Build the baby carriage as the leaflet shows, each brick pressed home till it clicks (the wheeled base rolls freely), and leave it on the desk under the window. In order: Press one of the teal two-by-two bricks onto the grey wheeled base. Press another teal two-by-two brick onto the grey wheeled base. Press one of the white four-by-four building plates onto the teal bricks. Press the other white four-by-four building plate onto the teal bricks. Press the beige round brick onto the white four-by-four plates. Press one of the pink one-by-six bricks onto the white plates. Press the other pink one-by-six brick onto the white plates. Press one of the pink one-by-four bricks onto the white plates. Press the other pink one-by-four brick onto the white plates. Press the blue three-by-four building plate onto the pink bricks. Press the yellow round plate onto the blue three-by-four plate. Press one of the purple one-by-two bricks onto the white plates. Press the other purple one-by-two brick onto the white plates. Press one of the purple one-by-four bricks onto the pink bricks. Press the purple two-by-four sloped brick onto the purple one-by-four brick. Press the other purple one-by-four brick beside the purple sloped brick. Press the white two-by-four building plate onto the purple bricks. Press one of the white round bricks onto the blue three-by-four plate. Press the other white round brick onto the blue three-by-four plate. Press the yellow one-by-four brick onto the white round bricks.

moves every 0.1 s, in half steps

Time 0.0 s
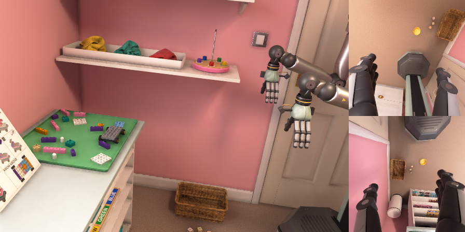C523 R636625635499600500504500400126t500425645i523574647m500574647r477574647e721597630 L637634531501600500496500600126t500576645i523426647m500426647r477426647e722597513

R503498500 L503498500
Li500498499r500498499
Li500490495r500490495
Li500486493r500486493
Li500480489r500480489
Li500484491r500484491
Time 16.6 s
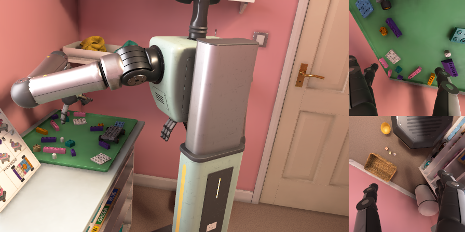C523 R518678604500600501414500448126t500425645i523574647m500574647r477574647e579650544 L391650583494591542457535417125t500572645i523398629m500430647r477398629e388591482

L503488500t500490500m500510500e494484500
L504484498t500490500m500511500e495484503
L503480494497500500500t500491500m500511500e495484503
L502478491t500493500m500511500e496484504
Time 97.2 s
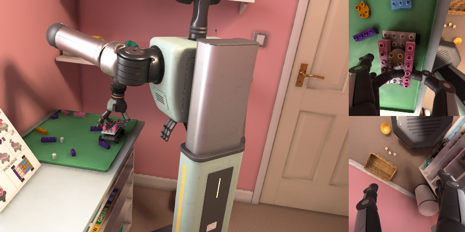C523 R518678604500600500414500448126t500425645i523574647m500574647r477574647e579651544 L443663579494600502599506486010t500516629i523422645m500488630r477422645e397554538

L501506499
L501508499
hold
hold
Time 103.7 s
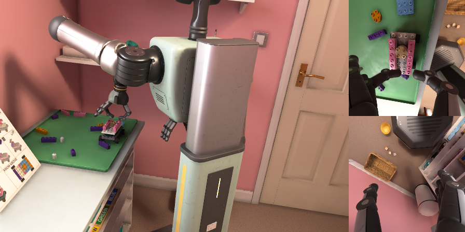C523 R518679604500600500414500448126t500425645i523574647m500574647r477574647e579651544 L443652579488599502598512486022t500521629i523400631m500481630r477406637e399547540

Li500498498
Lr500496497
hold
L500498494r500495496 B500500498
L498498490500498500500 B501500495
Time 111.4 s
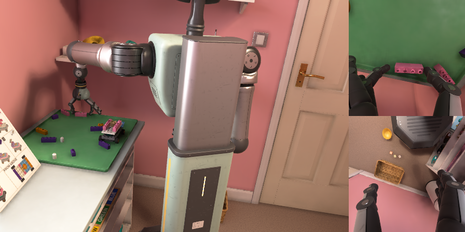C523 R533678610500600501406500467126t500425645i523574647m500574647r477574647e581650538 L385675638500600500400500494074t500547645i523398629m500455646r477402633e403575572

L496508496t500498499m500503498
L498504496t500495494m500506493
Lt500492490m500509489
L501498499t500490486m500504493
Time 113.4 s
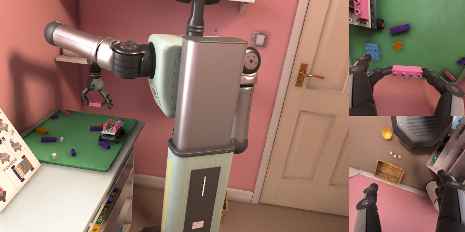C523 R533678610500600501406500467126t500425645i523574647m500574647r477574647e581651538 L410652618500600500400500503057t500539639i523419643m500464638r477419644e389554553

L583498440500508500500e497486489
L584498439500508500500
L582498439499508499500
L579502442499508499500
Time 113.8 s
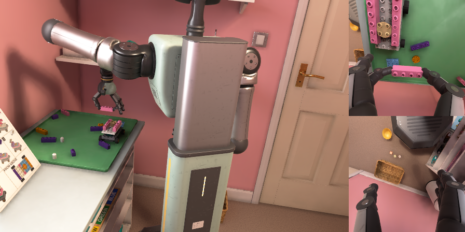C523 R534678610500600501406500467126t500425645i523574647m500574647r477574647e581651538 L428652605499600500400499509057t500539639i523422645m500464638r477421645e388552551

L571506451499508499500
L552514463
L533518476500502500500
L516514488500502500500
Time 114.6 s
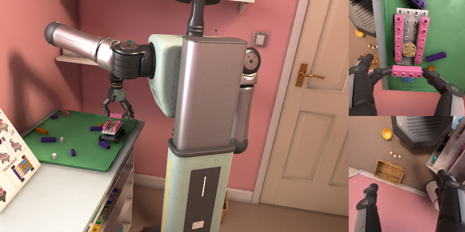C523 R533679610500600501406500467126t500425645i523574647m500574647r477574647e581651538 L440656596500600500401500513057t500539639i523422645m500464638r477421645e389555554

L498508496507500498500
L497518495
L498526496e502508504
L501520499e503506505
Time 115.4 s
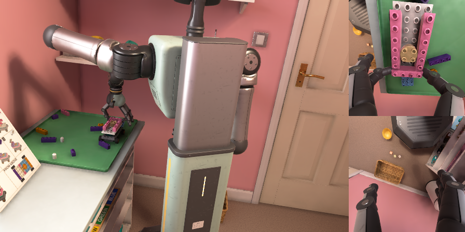C523 R533678610500600501406500467126t500425645i523574647m500574647r477574647e580651538 L440662596500600503401500513057t500538639i523422645m500464638r477421645e388557553

L501502499
hold
hold
L501498499
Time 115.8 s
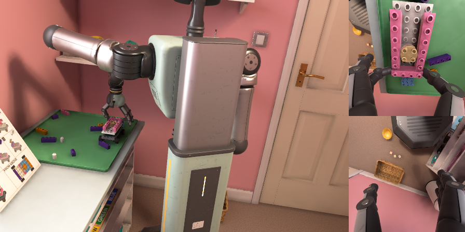C523 R534679610500600501406500467126t500425645i523574647m500574647r477574647e580651538 L440662596500600503401500513057t500538639i523422645m500464638r477421645e388558553

L503496497
L501492499
L501492499
L501494499
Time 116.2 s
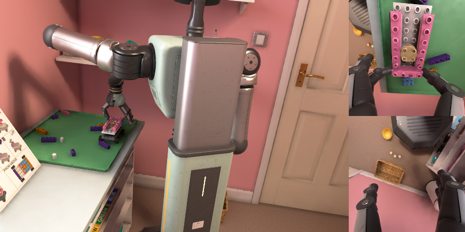C523 R533678610500600501406500467126t500425645i523574647m500574647r477574647e580651538 L440661596500600503401500513057t500539639i523422645m500464638r477421645e388557552

hold
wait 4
L501500499
L501504499
L501504499
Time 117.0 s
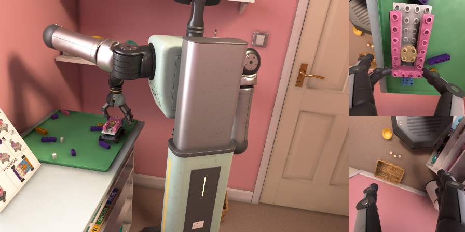C523 R533678610500600501406500467126t500425645i523574647m500574647r477574647e580651538 L439661596500600503401500513057t500539639i523422645m500464638r477421645e388557552

L501504499
L503504497
hold
L503502497
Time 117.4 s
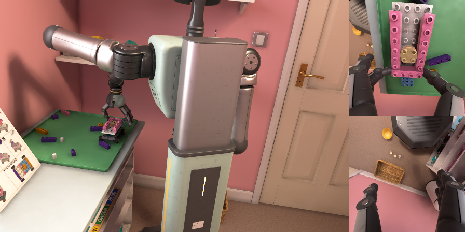C523 R533678610500600501406500467126t500425645i523574647m500574647r477574647e580651538 L439662595500600503401500513057t500539639i523422645m500464638r477421645e388558553

L501502499
hold
hold
hold
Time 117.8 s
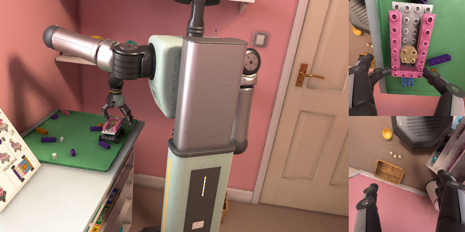C523 R534679610500600501406500467126t500425645i523574647m500574647r477574647e580651538 L439662596500600503401500513057t500539639i523422645m500464638r477421645e388558553

hold
hold
L501504499498500496500
L501506499500500494500
L500506497500500494500
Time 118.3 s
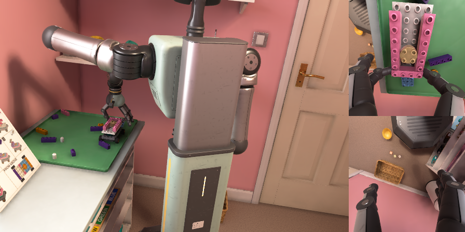C523 R534678610500600501406500467126t500425645i523574647m500574647r477574647e580651538 L439662596502600503401502513057t500539638i523422645m500464638r477421645e387558551

L501504496499500501500
L504504496501500511500
L505506497501500514500
L504504498500500508500
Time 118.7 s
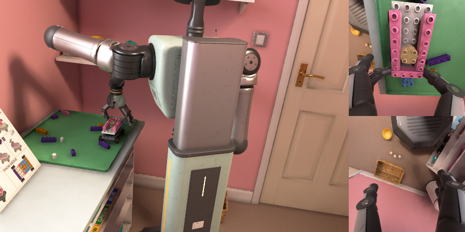C523 R534679610500600501406500467126t500425645i523574647m500574647r477574647e580651538 L440662596497600504401497513057t500539638i523422645m500465637r477421645e389558554

L501504499499500499500m500532489r500501501
L498504496498500487500
L498504496498500485500
hold
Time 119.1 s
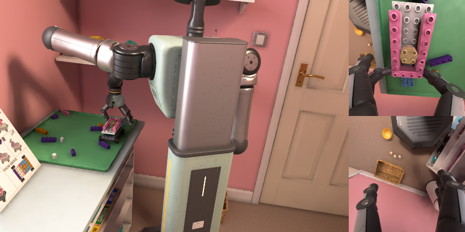C523 R533678610500600501406500467126t500425645i523574647m500574647r477574647e580651538 L439663596503600503401503513057t500539638i523422645m500464637r477422645e387559551

L501504499500500503500
L504506498502500513500
L505504497502500515500
hold
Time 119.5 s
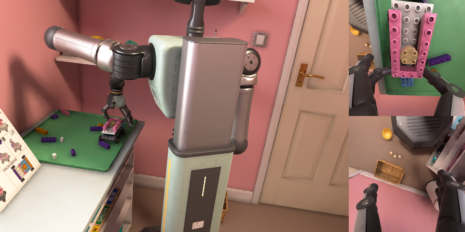C523 R534679610500600501406500467126t500425645i523574647m500574647r477574647e580651538 L440663596497600504401496514057t500539638i523422645m500465637r477422646e389558555

L500504497500500500500
L500506497498500493500
L500504497
hold
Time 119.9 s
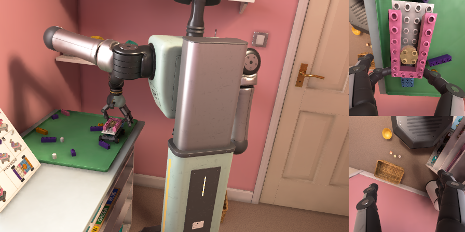C523 R533678610500600501406500467126t500425645i523574647m500574647r477574647e580651538 L440663596499600503401499513057t500539638i523422645m500465637r477422646e388559553

hold
L501504499500500497500
L500506497500500494500
L500506497498500493500
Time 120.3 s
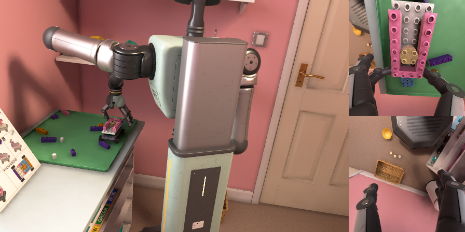C523 R534679610500600501406500467126t500425645i523574647m500574647r477574647e580651538 L440663596501600504401501514057t500539638i523422645m500465637r477422646e387559552

L500504497498500493500
L503504497500500500500
L504506496502500513500
L504506496501500517500
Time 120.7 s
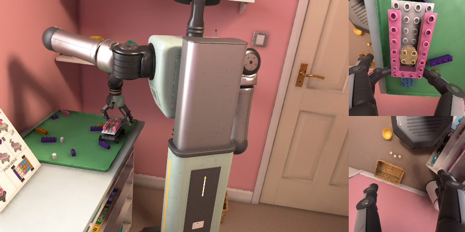C523 R533678610500600501406500467126t500425645i523574647m500574647r477574647e580651538 L439663596499600504401499514057t500539638i523422645m500464637r477422646e388559553

hold
L501504499500500497500
L497504497498500485500
L498506496498500487500
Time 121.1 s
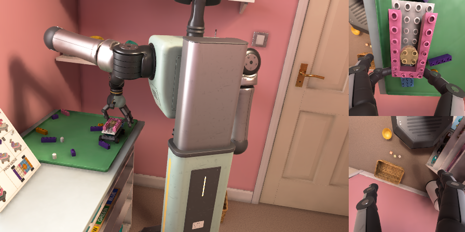C523 R534679610500600501406500467126t500425645i523574647m500574647r477574647e580651538 L440663596501600503401500514057t500539638i523422645m500465637r477422646e387559552

L500506497500500500500
L503506497500500506500
hold
L503506497499500501500
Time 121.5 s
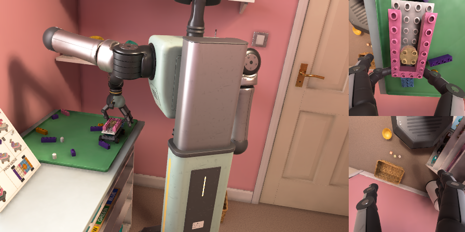C523 R534679610500600501406500467126t500425645i523574647m500574647r477574647e580651538 L440663596500600504401500514057t500539638i523422645m500465637r477422646e387560552

hold
hold
hold
L501496499t500487497m500517496
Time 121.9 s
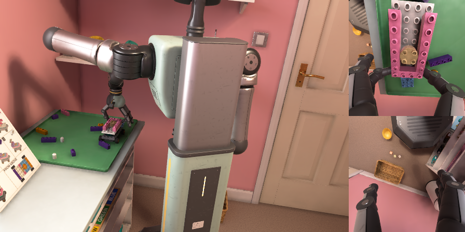C523 R534678610500600501406500467126t500425645i523574647m500574647r477574647e580651538 L440663596500600503401500514057t500539638i523422645m500465637r477422646e388559553

Lt500499500m500501501
Lt500500501m500500501
Lt500500501m500500502
Lt500499502m500500503
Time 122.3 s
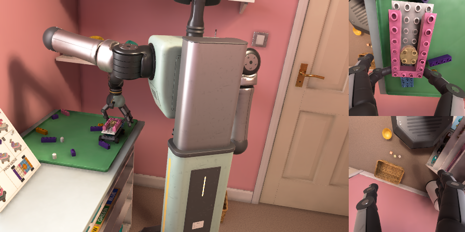C523 R533678610500600501406500467126t500425645i523574647m500574647r477574647e580652538 L439663596500600503401500514061t500541639i523422645m500463638r477422646e388559552

L501494499t500500502m500500503
L501482499t500504507i500498499m500496508r500498499
L503468500t500505506i500488494m500494508r500487493
L500450500i500483491m500495505r500486492
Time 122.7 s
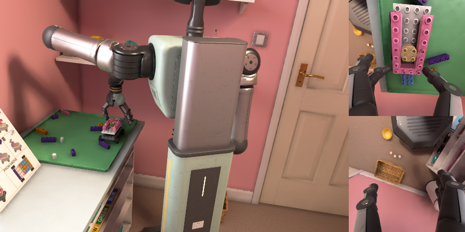C523 R533678610500600501406500467126t500425645i523574647m500574647r477574647e580651538 L439659596500600503401500514069t500545645i523419644m500458646r477419644e387557552

L493442502500502500500t500508501i500478486m500501501r500478485
L474456514501506501500t500497500i500488492m500516498r500487491
L451478528503510500500t500507499i500492493m500499499r500489491
L429492541504514498500t500502499
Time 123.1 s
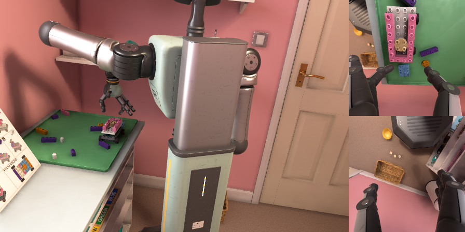C523 R534678610500600501406500467126t500425645i523574647m500574647r477574647e580651538 L434650599500600504402500518066t500548646i523401632m500465646r477400631e386553547

L413496549504518498500t500499499e490498475
L406498550506520500500t500494500m500503500r500498498e493496481
L407498553506520500500t500485499i500504504m500519498r500500499e495496488
L408498552506520500500t500497500i500499499m500498500r500497497
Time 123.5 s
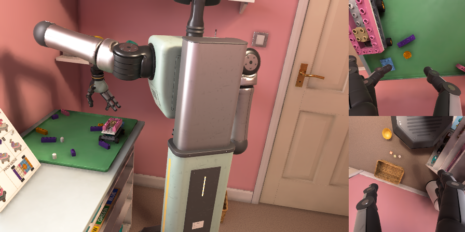C523 R533678610500600501406500467126t500425645i523574647m500574647r477574647e580652538 L414650610503600507405500532066t500546645i523398630m500462646r477401633e384553542

L407498553506520500500i500499499
L408500552506520500500r500493494
L408498552506520500500
L409498550504518498500m500498500r500496496
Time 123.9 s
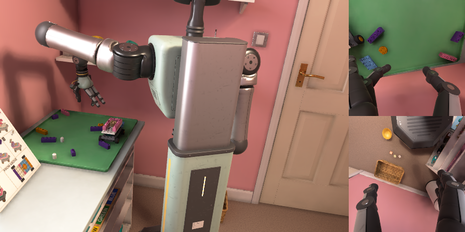C523 R533678610500600501406500467126t500425645i523574647m500574647r477574647e580651538 L393650622506599510411500546071t500545645i523398629m500456647r477399630e385554545

L408502552504518498500
L411518552506518500500
L418536547506518500500
L426552541504516498500
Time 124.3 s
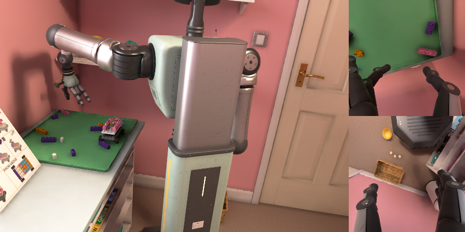C523 R533678610500600501406500467126t500425645i523574647m500574647r477574647e580651538 L373655634510599512418501558072t500545645i523397629m500456647r477398629e391558558

L434562535503512500500e560562589
L448556528504510501500
L463538520504508501500
L481520510
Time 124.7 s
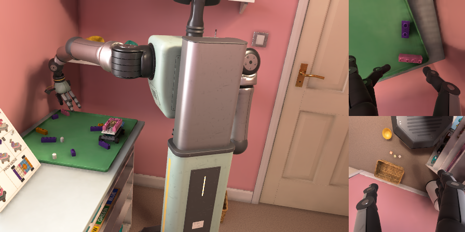C523 R533679610500600501406500467126t500425645i523574647m500574647r477574647e580651538 L361666640512598513424501564072t500545645i523397629m500456647r477398629e404572573

hold
L501498499
hold
hold
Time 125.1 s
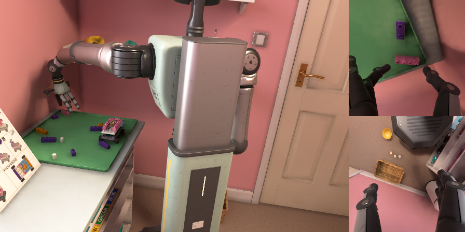C523 R533678610500600501406500467126t500425645i523574647m500574647r477574647e581651538 L360667641511598513424500565072t500545645i523397629m500456647r477398629e405575575

L503506497
L504516496
L504522496
L501520496
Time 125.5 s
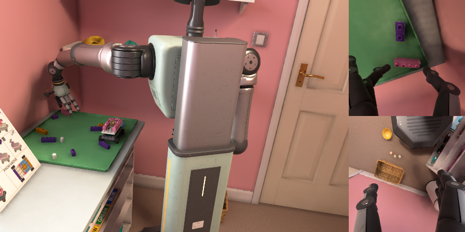C523 R533678610500600501406500467126t500425645i523574647m500574647r477574647e580651538 L360671641511598513424500564072t500545645i523397629m500456647r477398629e406578575

L501514496
L504508496
L510504492
L518502486t500501500
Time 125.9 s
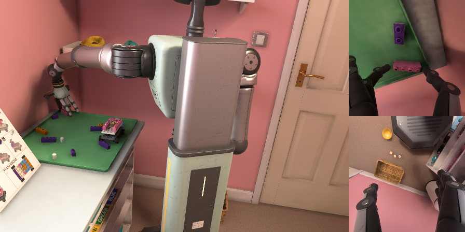C523 R534678610500600501406500467126t500425645i523574647m500574647r477574647e580651538 L360673640511598514424499564073t500546645i523397629m500456647r477398629e406579575

L523502480
L523500480e473480476
L516498488500502500500e488496489
L508504497e507512507
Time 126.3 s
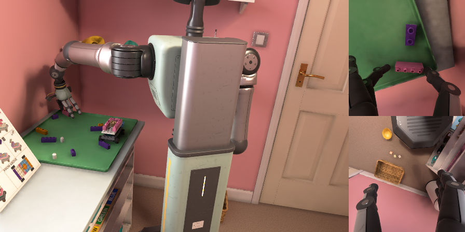C523 R533678610500600501406500467126t500425645i523574647m500574647r477574647e580652538 L364674637511598514424500565073t500547645i523397629m500456647r477398629e400575570

L500508500e518520516
L499508501m500501499e519520517
L500504500t500496496m500505495e515516511
Lt500492491m500508490e507510507
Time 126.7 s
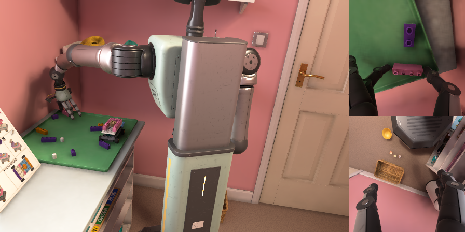C523 R533679610500600501406500467126t500425645i523574647m500574647r477574647e580651538 L363676638511598513424500565071t500546645i523397629m500457645r477398629e403578572

L503500497t500490487m500508489
Lt500493490m500503493
L504496498t500493499i500501501m500509501r500501501
Lt500487503i500505505m500523499r500504503
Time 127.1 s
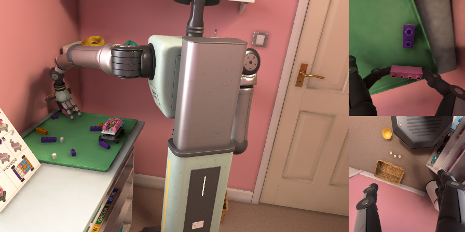C523 R533678610500600501406500467126t500425645i523574647m500574647r477574647e580652538 L363676638511598513424500565060t500539635i523397629m500461637r477398629e403578572

Lt500479501i500506505m500536492r500506505
Lt500478498i500506505m500536488r500506505
L504486496t500475492i500506505m500534485r500506505
L508470494500504500500i500506505r500506505
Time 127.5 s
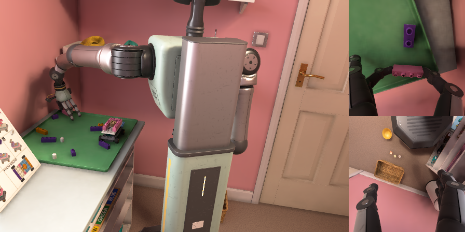C523 R533679610500600501406500467126t500425645i523574647m500574647r477574647e580652538 L363675638511598513424500565057t500540640i523404634m500465639r477404634e403577572

L520448480500518500500i500507505m500532486r500507505
L536428465500534500500r500507504
L547418454501546501500r500507504
L557422449500552500500i500504502r500507504
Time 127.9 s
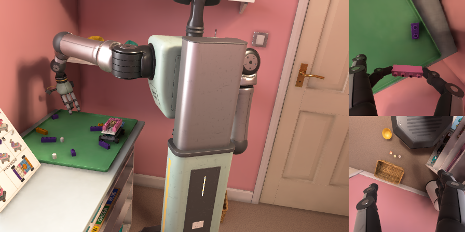C523 R533678610500600501406500467126t500425645i523574647m500574647r477574647e580652538 L369662632513598511440499580057t500539640i523411640m500465639r477412640e392563560

L564440444497560500500i500505503r500507504e470456449
L568458440497566500500i500505503r500507504e478466453
L569478438499568499500i500505503r500507503
L570492434499570499500
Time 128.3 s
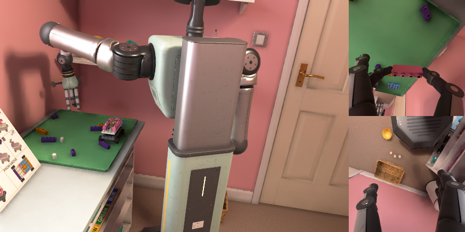C523 R534679610500600500406500467126t500425645i523574647m500574647r477574647e580652538 L383653619516599503484499599057t500539639i523416643m500464639r477420644e386554548

L569498435499570499500
L570500437499568499500
L570498437500568500500
L570498437499568501500
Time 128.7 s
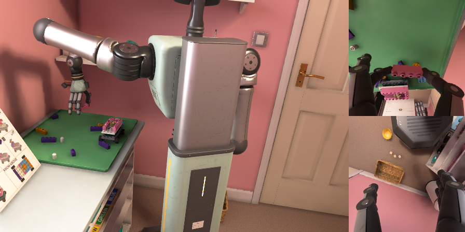C523 R533679610500600501406500467126t500425645i523574647m500574647r477574647e580652538 L398653605516599494536500593057t500539639i523418644m500464639r477423645e384550541

L570498437499568501500e501482493
L570500437499568499500e501480493
L570500437499568499500
L570498437499568499500
